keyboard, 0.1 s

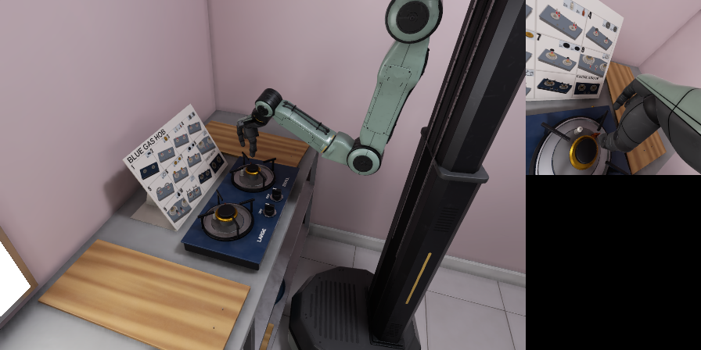R -51 701 1091, 1 100 -1, -49 1 87, 39, tips 20 17 149, 19 96 150, 8 54 77, -13 51 69. Base. Camera 865, 1 61 80, 100 -1 0

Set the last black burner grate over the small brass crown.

> d12 r14 s7 z11 thumb 0 -3 0 index 1 4 0 middle 0 0 2 ring 0 -1 2
